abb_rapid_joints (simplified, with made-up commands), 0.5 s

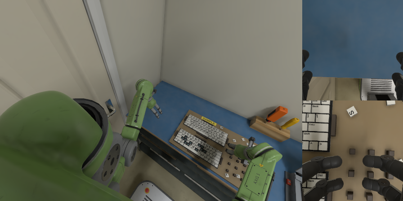R joints 6 -21 68 51 156 93 -127, 566 -231 59, 36 3 -93, 6 -100 -1, 27, tips 18 -21 131, 18 21 131, -18 21 131, -18 -22 131. L joints 21 -26 78 59 48 -124 114, 489 332 134, 21 0 -98, 0 -100 0, 126, tips 18 74 147, 18 -74 147, -18 -74 147, -18 74 147. Torso joints 794. Base. Camera 96 46 788, 53 38 -75, 58 -81 0
T_ROB_R: MoveAbsJ [6.0,-20.7,68.0,51.1,156.3,92.6,-127.2], v10, fine, tool0;
T_ROB_R: g_MoveTo 26.6;
T_ROB_R: Set_thumb [18.4,-21.1,130.7];
T_ROB_R: Set_index [18.4,21.5,130.9];
T_ROB_R: Set_middle [-18.4,21.1,130.7];
T_ROB_R: Set_ring [-18.4,-21.7,130.8];
T_ROB_L: MoveAbsJ [20.7,-25.7,77.7,59.3,47.8,-124.4,113.9], v10, fine, tool0;
T_ROB_L: g_MoveTo 126.1;
T_ROB_L: Set_thumb [18.4,74.0,146.6];
T_ROB_L: Set_index [18.4,-74.0,146.6];
T_ROB_L: Set_middle [-18.4,-74.0,146.6];
T_ROB_L: Set_ring [-18.4,74.1,146.5];
Set_torso [794.1];
Set_base [0.0,0.0,0.0];

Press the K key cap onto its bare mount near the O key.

T_ROB_R: MoveAbsJ [17.7,-7.7,60.1,41.7,162.1,88.8,-140.3], v200, fine, tool0;
T_ROB_R: Set_thumb [18.4,-20.8,130.6];
T_ROB_R: Set_index [18.4,21.6,130.8];
T_ROB_R: Set_middle [-18.4,21.2,130.6];
T_ROB_R: Set_ring [-18.4,-21.6,130.6];
T_ROB_L: MoveAbsJ [20.8,-25.8,77.7,59.4,47.8,-124.4,113.9], v10, fine, tool0;
Set_base [0.0,0.1,0.0];
